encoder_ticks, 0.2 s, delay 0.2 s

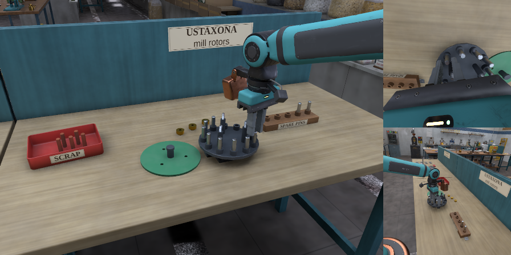R joints 16 -10 117 0 73 0, 524 -135 895, 0 0 -100, 28 96 0, 22. Base. Camera 225 545 1294, 53 -70 -48, -79 -61 0
2232,1935,3374,2047,2881,2050,22,0,0,2048

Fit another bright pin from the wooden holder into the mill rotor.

2353,1964,3321,2048,2905,1990,22,0,0,2048
